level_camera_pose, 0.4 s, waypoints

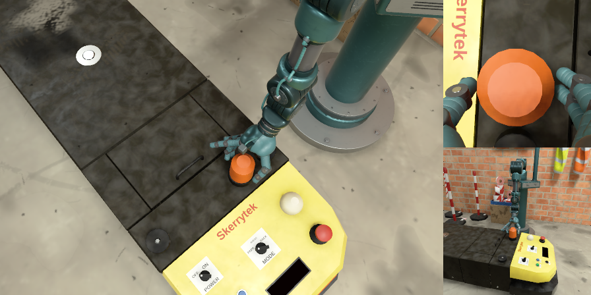R 88 975 362, -37 84 -38, -72 0 70, 86, tips 0 -54 145, 35 102 130, 12 50 147, -12 49 147, -35 98 133. Camera 1350, 2 92 39, 100 -3 0
R522744340463584462428500570086t500500500i500500500m500500500r500500500l500500500

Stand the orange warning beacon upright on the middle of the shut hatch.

R522744340462584462429500570081t500504500i500501499m500497500r500496500l500504497
